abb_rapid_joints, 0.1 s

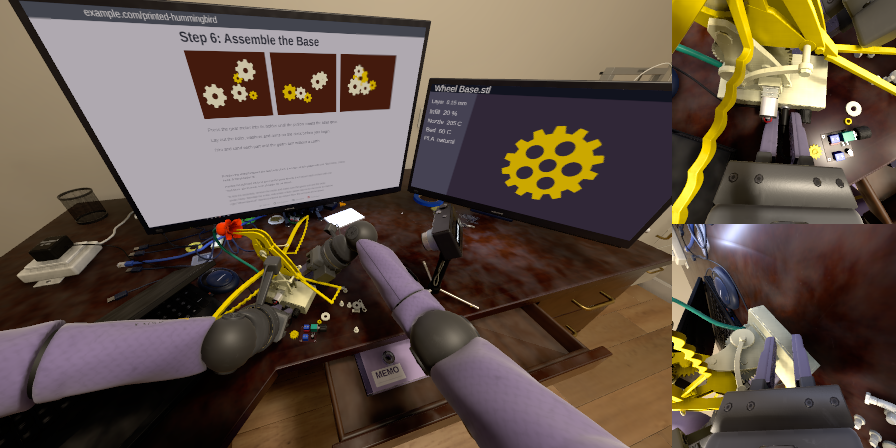R joints 60 10 -22 54 65 -78 15, 518 -40 28, 20 69 -69, 1 -71 -71, 18. L joints 96 30 -116 109 25 -49 -102, 447 10 18, 65 -32 -69, -53 -84 -12, 13. Torso joints 244. Head -15 34. Camera 154 -24 423, 80 -21 -56, -26 -97 0
T_ROB_R: MoveAbsJ [60.3,10.5,-22.2,54.3,64.7,-78.4,15.4], vmax, fine, tool0;
T_ROB_R: g_MoveTo 17.7;
T_ROB_L: MoveAbsJ [96.3,29.7,-116.2,109.2,24.9,-49.4,-102.1], vmax, fine, tool0;
T_ROB_L: g_MoveTo 13.0;
Set_torso [243.8];
Set_head [-15.0,34.1];

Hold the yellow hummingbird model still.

T_ROB_R: MoveAbsJ [60.3,10.3,-22.6,53.7,64.2,-78.1,15.2], vmax, fine, tool0;
T_ROB_R: g_MoveTo 16.7;
T_ROB_L: MoveAbsJ [96.3,29.9,-116.2,109.3,24.9,-49.3,-102.2], vmax, fine, tool0;
T_ROB_L: g_MoveTo 22.5;
